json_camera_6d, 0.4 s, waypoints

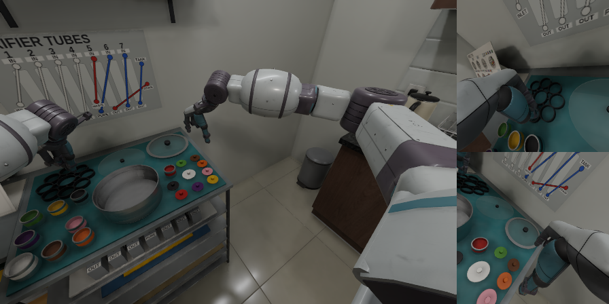R -135 -80 773, -1 78 62, -75 -41 51, 70, tips 22 -3 154, 22 119 155, 8 54 93. L -593 57 658, 0 78 62, 98 12 -15, 0, tips 21 -47 153, 25 -66 155, 9 -54 93. Base. Camera 1420, 0 -78 -62
{"right": {"position": [-0.135, -0.080, 0.773], "rotation": [-0.659, 0.463, -0.593, -0.752, -0.412, 0.514], "gripper": 0.070, "thumb": [0.022, -0.003, 0.154], "index": [0.022, 0.119, 0.155], "middle": [0.008, 0.054, 0.093]}, "left": {"position": [-0.593, 0.057, 0.658], "rotation": [0.188, -0.613, 0.767, 0.982, 0.117, -0.147], "gripper": 0.000, "thumb": [0.021, -0.047, 0.153], "index": [0.025, -0.066, 0.155], "middle": [0.009, -0.054, 0.093]}, "base": [0.000, 0.000, 0.000]}

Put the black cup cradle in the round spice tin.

{"right": {"position": [-0.135, -0.080, 0.773], "rotation": [-0.659, 0.463, -0.593, -0.752, -0.412, 0.514], "gripper": 0.052, "thumb": [0.022, 0.009, 0.154], "index": [0.022, 0.105, 0.155], "middle": [0.008, 0.054, 0.092]}, "left": {"position": [-0.604, 0.054, 0.660], "rotation": [0.188, -0.613, 0.767, 0.982, 0.117, -0.147], "gripper": 0.000, "thumb": [0.021, -0.044, 0.153], "index": [0.024, -0.071, 0.155], "middle": [0.009, -0.055, 0.093]}, "base": [0.000, 0.000, 0.000]}
